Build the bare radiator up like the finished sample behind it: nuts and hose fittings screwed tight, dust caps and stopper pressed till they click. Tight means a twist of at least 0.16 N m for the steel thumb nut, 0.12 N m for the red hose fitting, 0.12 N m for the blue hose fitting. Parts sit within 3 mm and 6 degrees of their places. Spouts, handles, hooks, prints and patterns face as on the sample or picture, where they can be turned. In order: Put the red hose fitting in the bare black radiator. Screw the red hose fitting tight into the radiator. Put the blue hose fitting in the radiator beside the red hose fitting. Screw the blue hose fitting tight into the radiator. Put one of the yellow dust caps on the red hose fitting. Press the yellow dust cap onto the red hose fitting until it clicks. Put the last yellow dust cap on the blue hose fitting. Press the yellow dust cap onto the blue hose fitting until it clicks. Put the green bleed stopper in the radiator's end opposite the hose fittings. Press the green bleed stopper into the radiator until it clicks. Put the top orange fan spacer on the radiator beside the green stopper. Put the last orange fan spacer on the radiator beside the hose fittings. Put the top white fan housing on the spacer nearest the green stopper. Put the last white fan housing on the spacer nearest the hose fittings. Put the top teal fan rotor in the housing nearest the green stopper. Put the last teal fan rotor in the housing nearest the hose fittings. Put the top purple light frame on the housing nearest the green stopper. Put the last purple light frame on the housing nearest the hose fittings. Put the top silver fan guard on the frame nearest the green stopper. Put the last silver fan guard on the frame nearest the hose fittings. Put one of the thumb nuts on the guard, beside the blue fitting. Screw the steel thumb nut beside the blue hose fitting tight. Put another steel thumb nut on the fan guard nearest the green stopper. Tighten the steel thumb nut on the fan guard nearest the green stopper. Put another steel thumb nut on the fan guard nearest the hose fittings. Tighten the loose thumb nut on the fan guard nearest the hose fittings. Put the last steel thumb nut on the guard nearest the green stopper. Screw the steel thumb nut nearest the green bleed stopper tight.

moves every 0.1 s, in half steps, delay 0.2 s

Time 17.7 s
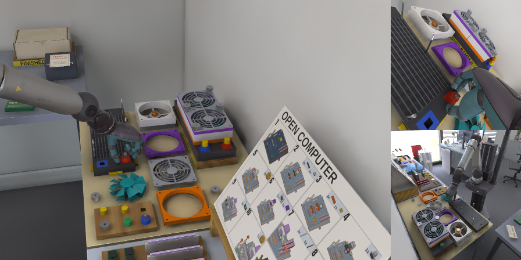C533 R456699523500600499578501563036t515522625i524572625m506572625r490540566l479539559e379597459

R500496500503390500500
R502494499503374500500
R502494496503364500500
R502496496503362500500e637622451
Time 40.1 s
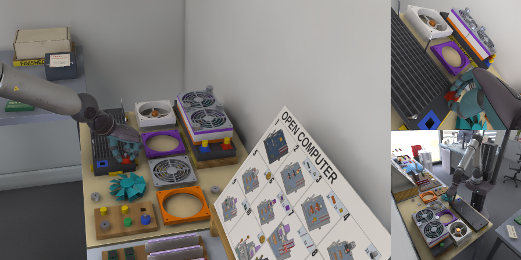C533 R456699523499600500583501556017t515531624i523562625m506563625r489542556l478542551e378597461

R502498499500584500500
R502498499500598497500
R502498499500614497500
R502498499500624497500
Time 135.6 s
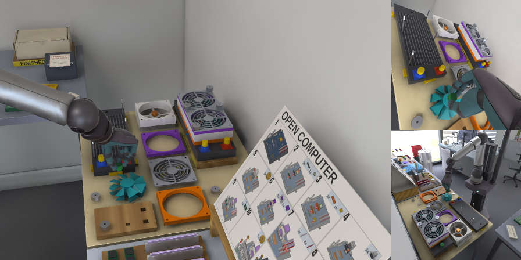C533 R455686498500600499558500582012t515531624i524558626m506559626r490542557l478542551e365594462

R463494638502496499500
R463494638502496499500
R460496638502496499500
R460496638500496500500
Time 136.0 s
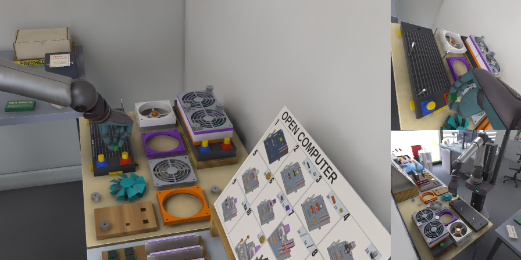C533 R449686523500600499555500583012t515531624i524558626m506559626r490542556l478542551e365595464

R462496636500496500500e517512558
R462494636500496500500e515514565
R462494636502496499500e513518571
R462494636502496499500
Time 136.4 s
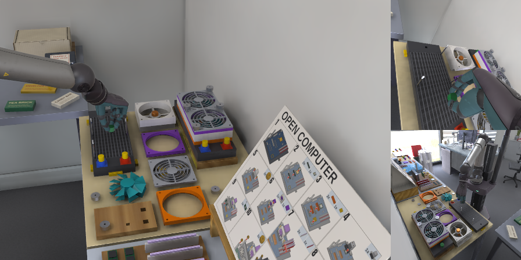C533 R443685546500600499553501585012t515531624i524558626m506559626r490542556l478542551e369596471

R462496636503494500500
R462500636
R465514627503496500500
R469534613502496499500
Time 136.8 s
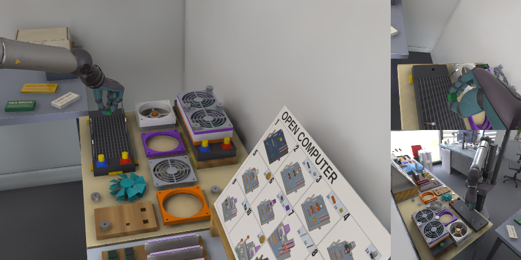C533 R437685569500600499551501586012t515531624i524558626m506559626r490542556l478542551e371599483

R477546584502496499500
R485548552500496500500
R492538522
R497522505
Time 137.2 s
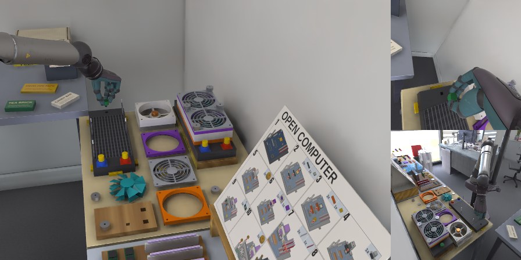C533 R431689589500600499549500587012t515531624i524558626m506559626r490542556l478542551e373605496

hold
hold
hold
hold
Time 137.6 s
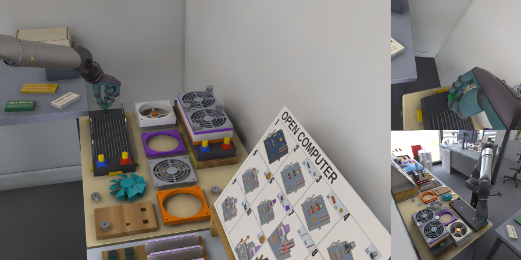C533 R431694592500600499548501588012t515531624i524558626m506559626r490542556l478542551e374607500

hold
hold
R500496497
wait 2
R500504497502500496500
R500512497502500493500
R500520497
R500522497
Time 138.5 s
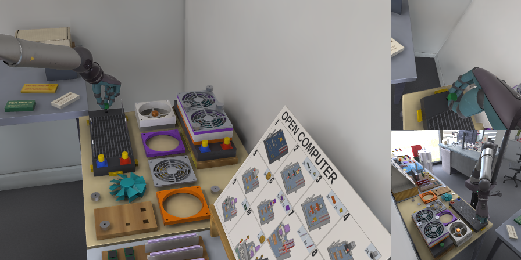C533 R431694592500600500548500588012t515531624i524558626m506559626r490542556l478542551e374607500

R500518497
hold
hold
hold
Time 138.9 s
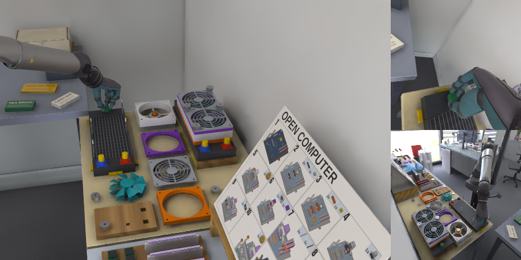C533 R431698592503600500548498588012t515531624i524559626m506559626r490542556l478542551e374607501

hold
Rt501506499i500497499m500497499
Rt499500500i500499500m500499500
Rt500498500i500502500m500502500
Rt500496500i500504500m500504500
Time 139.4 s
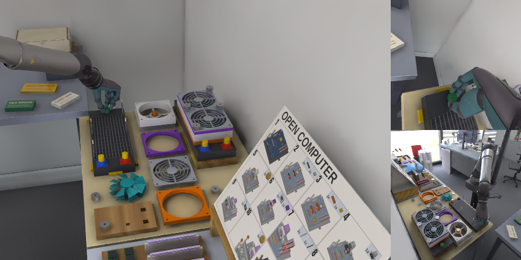C533 R431698592503600500548498588013t515531624i524559626m506559626r490542556l478542551e374607501

Rt500492499i500511499m500511499r500499502l500499501
Rt500493500i500511500r500497503l500500503
Rt500497500i500507500m500506500r500499506l500499503
Rt500501500i500501500r500499504l501498506
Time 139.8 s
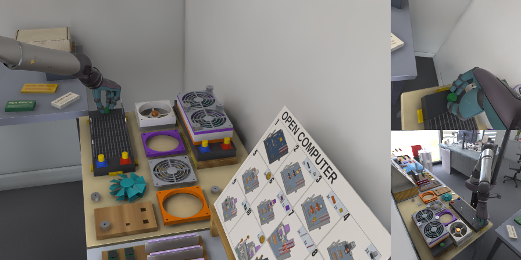C533 R431698592503600500548498588026t515525624i524566625m506566625r490541557l478541552e374607501

R499492498501500502500r500500503
R499482498501500504500t500501500r500500502l500500503
R505474503r500500502l500500502
R514472515501500504500r500500502
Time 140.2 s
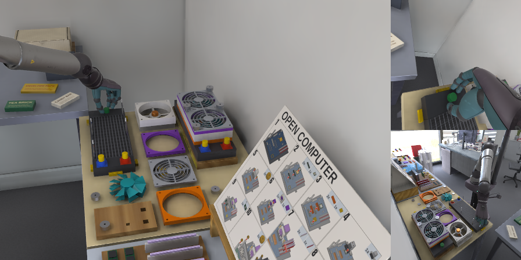C533 R431698592502600500548498588030t515524624i524569625m506570626r490540562l479539558e374607501

R520480522500500503500r500500502
R522488528r500500502
R519498521
R510506510
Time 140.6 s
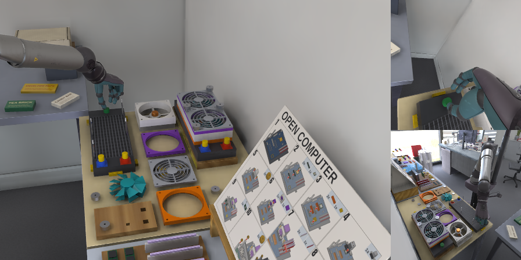C533 R433694594500600500548500588030t515524624i524569625m506570626r490540565l478539559e375608501

R504514502
R499522498
R498528497
R498534497
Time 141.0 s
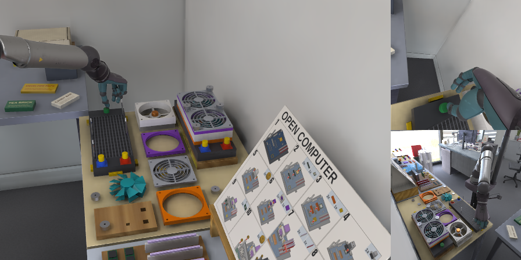C533 R435695597500600500548500588030t515524624i524569625m506570626r490540566l478539559e377610504

R498538497
Rt500500501
hold
R499536496
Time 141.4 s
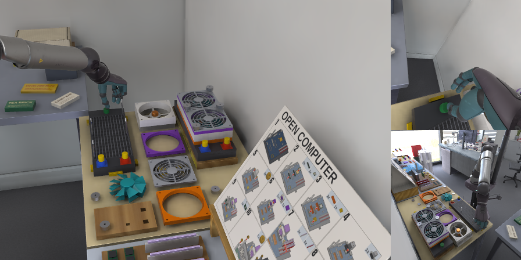C533 R435696597500600501548499588030t515524623i524569625m506570626r490540566l478539559e378610504

hold
Rt500500502
R498534497
R498524497
R499512496
R505484486
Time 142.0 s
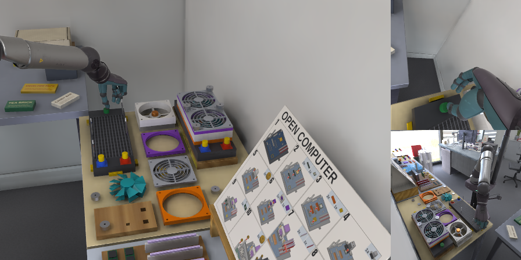C533 R435696597500600500548500588030t515525625i524569625m506570626r490540566l478539559e378611505

R510454477
R515424468t500498500e484474467
R517408464t500499499e483472462
R514422469t500500499
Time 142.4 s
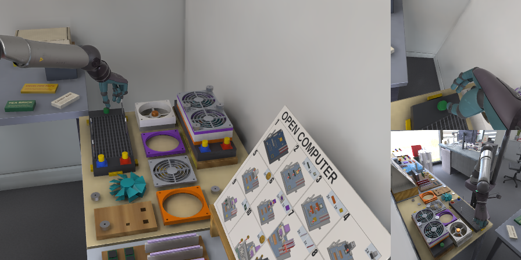C533 R436694596499600499548501588030t515525625i524569625m506570626r490540566l478539559e378610503

R510444477
R506468485
hold
hold
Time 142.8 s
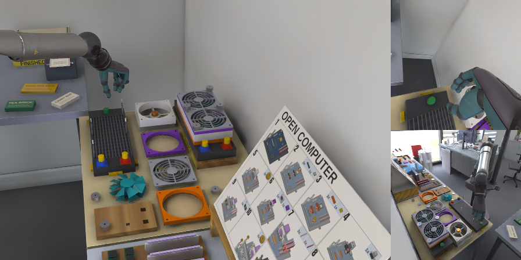C533 R438681591500600500548500588030t515524625i524569625m506570626r490540566l478539559e375606498

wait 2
R499498498t500498500i500503500
Rt499484502i500519500m500510500r500500506l501500502
Rt499464498i499540494m500528498r499508527l501498514
Rt499450488i498547487m499545491r496544547l497519540
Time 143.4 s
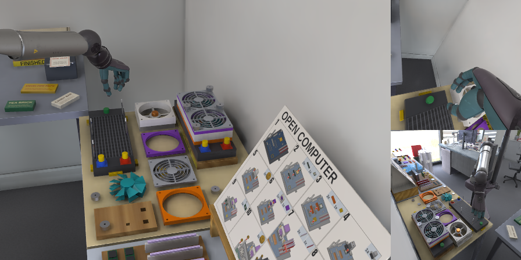C533 R439680590500600500548500588031t515524625i524570625m506570626r490540566l478539559e375605497

Rt500457482i497539484m498547484r496579536l492562539
Rt500472483i498524486r499581510l488584510
Rt501488490m498516491l493564488
Rm499507496l499527483
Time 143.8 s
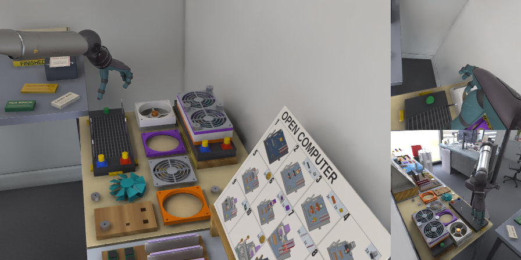C533 R439680590500600500548500588096t514473614i522623612m505619615r487596616l473576606e375605497

Rr500506496l501508491
R503498490500502500500t500507507i500488510m500490509r500490508l503495505
R508500481500504500500t500509508i500496504m500497502r500495505l501500500
R519504460500508500500t500504502i500498501m500498500r500494505l501498502
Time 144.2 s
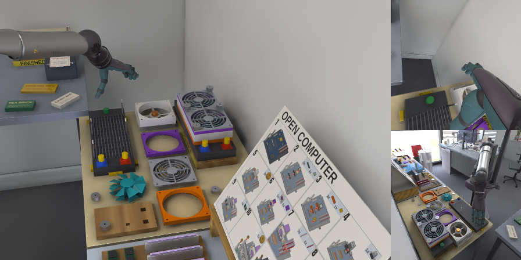C533 R439680590500600500548500588096t515464607i521630607m504630609r487630605l470621589e375605497

R533506436499514498500t500502501i500495503m500495503r500496503l501498502
R545510411499520498500t500501500i500495504m500496504
R554514394499522498500m500496504
R561516384499524498500t500502501i500497502m500497502r500499501
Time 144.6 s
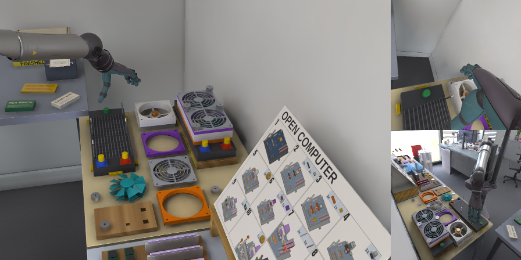C533 R442681584500600500553500585096t515471613i521622613m504623614r488621613l472617593e375604495

R563516379496526498500t500502501
R565516378496526498500t500502501
R563516379496526498500t500499499i500499501
R565518378498526497500t500503502i500496502m500498501
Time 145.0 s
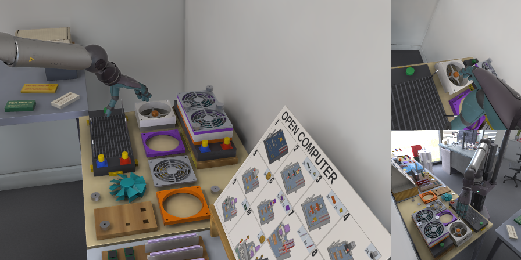C533 R451683568501600499563500578096t515473614i521618616m504619617r488619614l472616593e375601488

R563518377499526498500t501500501i500501500m501500500
R563516377498526497500t500504502i500499500m500499500
R565516378498526497500t500501500i500502499m500501500
R563516379498526497500
